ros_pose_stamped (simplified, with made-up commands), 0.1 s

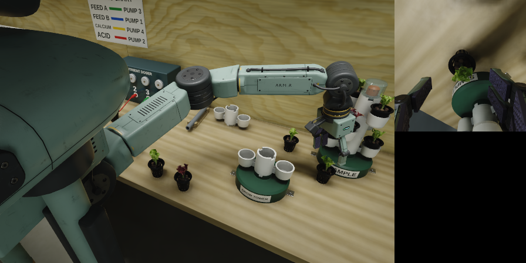R 639 -542 130, 13 -19 -97, 82 57 0, 80. Base. Camera -35 -355 606, 77 28 -57, 33 -94 -1
pose: {position: {x: 0.6395, y: -0.5423, z: 0.1302}, orientation: {x: 0.460, y: 0.880, z: -0.056, w: 0.103}}
gripper: {position: 0.0797}
base: {forward: 0.0000, left: 0.0000, turn_left: 0.000}

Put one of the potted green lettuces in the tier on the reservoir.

pose: {position: {x: 0.6412, y: -0.5447, z: 0.1291}, orientation: {x: 0.457, y: 0.881, z: -0.055, w: 0.108}}
base: {forward: -0.0001, left: -0.0001, turn_left: 0.000}
